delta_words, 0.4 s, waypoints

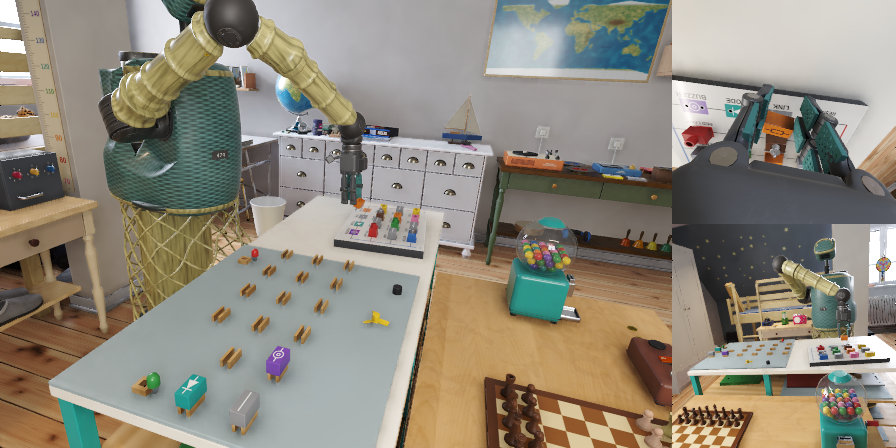R 68 356 1243, 6 100 -2, 39 -1 92, 38. Base. Camera 441, 2 34 94, 100 -5 0

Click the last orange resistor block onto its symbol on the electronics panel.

R right 25 down 13 away 62 tipnear 5 ccw 8 tipright 14 close 11 B500500500
